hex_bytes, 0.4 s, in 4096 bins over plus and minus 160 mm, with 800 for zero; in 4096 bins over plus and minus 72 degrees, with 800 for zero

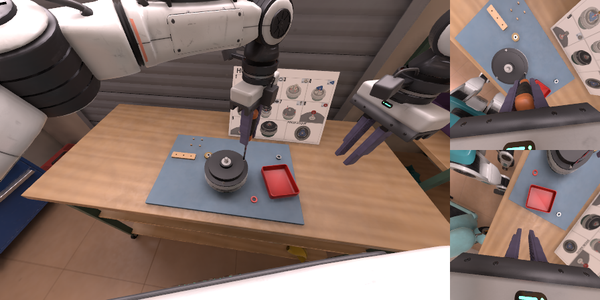R 311 299 241, -1 100 0, -22 0 98, 20. L 67 303 316, 0 100 0, 61 0 79, 29. Base. Head -8 49. Camera 509, 0 75 66, 100 0 0

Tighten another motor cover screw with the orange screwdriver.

800800800800800800D7C7FF8068217FC801685FFF800800800800800
